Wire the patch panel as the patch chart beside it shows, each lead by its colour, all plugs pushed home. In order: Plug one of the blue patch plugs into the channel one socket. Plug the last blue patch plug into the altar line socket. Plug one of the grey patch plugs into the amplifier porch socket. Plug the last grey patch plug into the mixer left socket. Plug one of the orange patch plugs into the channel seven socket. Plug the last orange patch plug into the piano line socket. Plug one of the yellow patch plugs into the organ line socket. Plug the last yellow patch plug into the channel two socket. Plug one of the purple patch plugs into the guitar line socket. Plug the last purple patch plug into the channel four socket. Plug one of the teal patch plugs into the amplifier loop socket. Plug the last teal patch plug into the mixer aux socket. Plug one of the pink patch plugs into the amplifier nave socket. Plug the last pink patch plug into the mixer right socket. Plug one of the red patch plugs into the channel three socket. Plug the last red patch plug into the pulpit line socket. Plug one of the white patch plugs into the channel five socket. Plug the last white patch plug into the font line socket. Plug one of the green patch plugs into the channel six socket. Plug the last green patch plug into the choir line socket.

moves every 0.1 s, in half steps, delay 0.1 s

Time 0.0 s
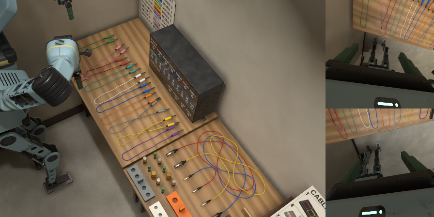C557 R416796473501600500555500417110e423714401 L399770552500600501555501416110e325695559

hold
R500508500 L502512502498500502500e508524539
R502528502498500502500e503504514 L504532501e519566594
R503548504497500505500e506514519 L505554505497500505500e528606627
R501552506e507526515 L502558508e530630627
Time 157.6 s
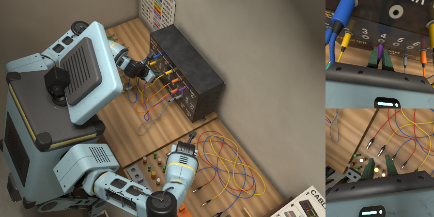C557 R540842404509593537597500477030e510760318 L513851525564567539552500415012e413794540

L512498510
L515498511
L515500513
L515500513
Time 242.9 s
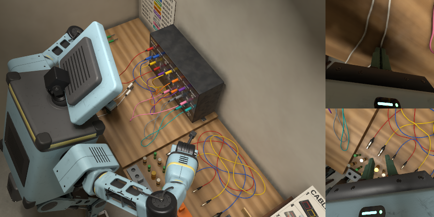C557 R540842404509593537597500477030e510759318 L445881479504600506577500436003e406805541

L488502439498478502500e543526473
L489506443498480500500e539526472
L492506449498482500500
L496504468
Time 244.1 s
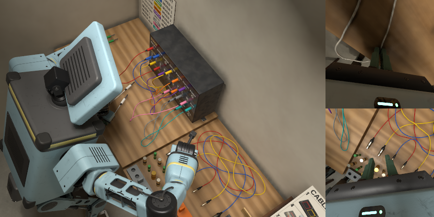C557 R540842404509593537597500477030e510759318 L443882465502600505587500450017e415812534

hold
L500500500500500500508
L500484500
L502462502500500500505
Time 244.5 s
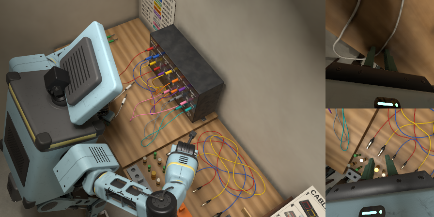C557 R540842404509593537597500477030e510759318 L442882465502600505587500450024e415812534

L512452518507500496500
L524454538516500491500
L535468560525500485500e507462507
L546484576533498481500e507466505
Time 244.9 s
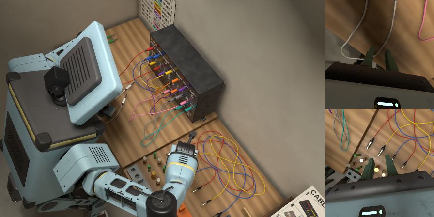C557 R540842404509593537597500477030e510759318 L446872471507599513587500450030e416807536

L550492584538498478500e505476503
L552492585538498478500e504480501
L550496584537498480500e502486502
L547502580533498483500e500492502
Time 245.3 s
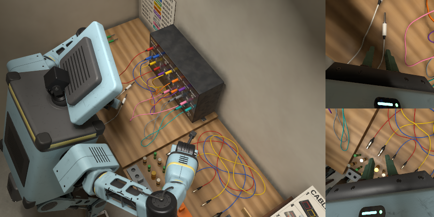C557 R540842404509593537597500477030e510759318 L457870489522590539587500452030e417801537

L538514566522500487500e496498503
L526528546511500494500e491506506
L513522526e493506504
hold
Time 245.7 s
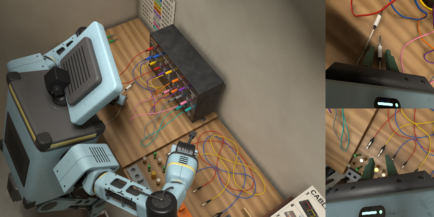C557 R540842404509593537597500477030e510760318 L464874502527582551588500452030e416801538

L500502500
hold
hold
hold
L502504498509490494497
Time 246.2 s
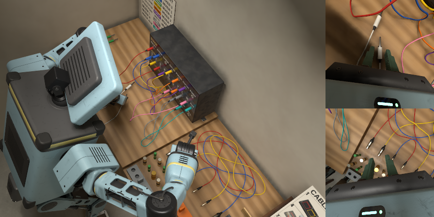C557 R540842404509593537597500477030e510760318 L464874502528582551588500452030e416801538

L503510495520478490495
L505514493526474489500
L505512493525476491500
L501506496515486495500
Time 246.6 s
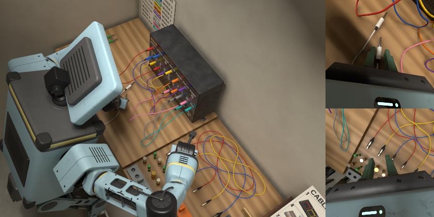C557 R540842404509593536597500477030e510760318 L465877501523570567595500468025e424809530

hold
hold
L500500500500500500500
L500502500
L500506500
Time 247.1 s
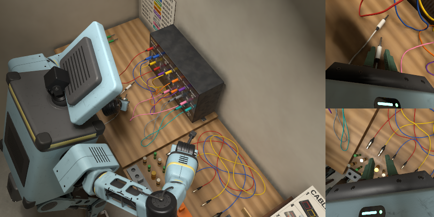C557 R540842404509593537597500477030e510760318 L465877501522568570595500470025e425810529

L500508500
L500510500e505500495
L500512500
L500512500
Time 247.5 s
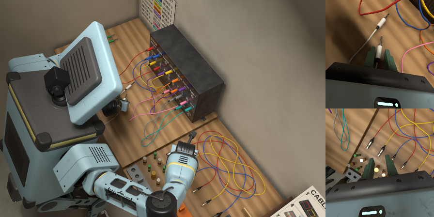C557 R540842404509593537597500477030e510760318 L465879501522568570595500470025e426810528

L498512500
L500512500
L500512500
L500500500
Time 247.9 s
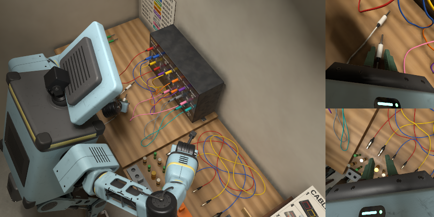C557 R540842404509593537597500477030e510759318 L465881501522568570595500470024e426812528

hold
hold
hold
hold
hold
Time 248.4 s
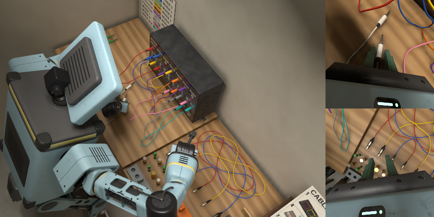C557 R540842404509593537597500477030e510760318 L465881501522568570595500470024e426812528

L500500500500500500476
hold
hold
hold
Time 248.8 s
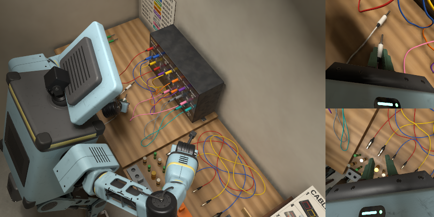C557 R540842404509593537597500477030e510760318 L465881501522568570595500470013e426812528

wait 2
L500470500502502500500
L502440500500504500500
L504416499500508500500e498448519
L504406499500510500500e500434518
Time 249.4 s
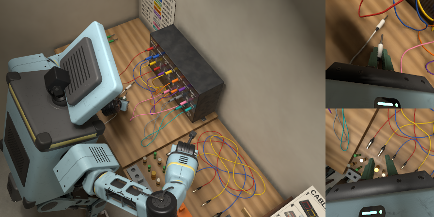C557 R540842404509593537597500477030e510760318 L465872501524568569595500467012e425805530

L510404498498512500500e501424516
L515414495495516503500e495428517
L524422485487528509500e482432522
L526432478480538512500e466438525
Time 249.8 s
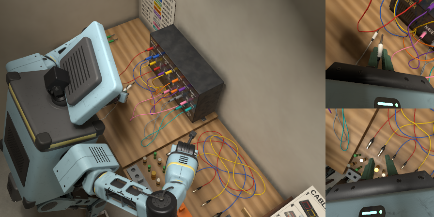C557 R540842404509593537597500477030e510760318 L467855500530570565591500459012e425793533

L525452474478542513500e462448524
L525474473478542515500e464470522
L541488480484546513500e471482516
L564496491493548506500e482488510
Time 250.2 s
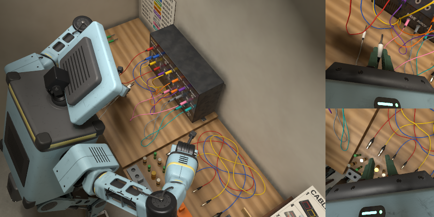C557 R540842404509593537597500477030e510759318 L473844494539582541572500431012e416782539

L585510518509536486500e496506503
L599522543520520469500e507524496
L592524551520508469500e509528496
L579520545514504479500e513522493
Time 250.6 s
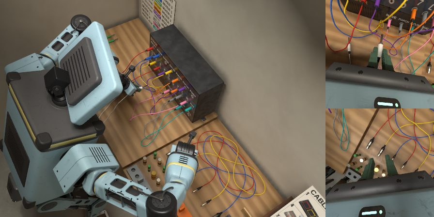C557 R540842404509593537597500477030e510760318 L491846499556574537555500416012e417785539

L569516541508504488500e511514494
L566516542e511508494
L561512539e514506491
L551512532e514506491
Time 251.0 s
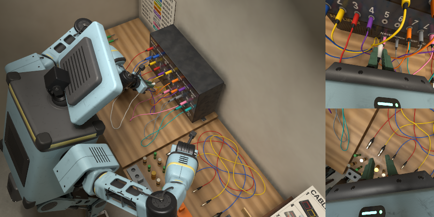C557 R540842404509593537597500477030e510760318 L505849507562568539553500415012e419787538

L533506520500502498500
hold
hold
hold
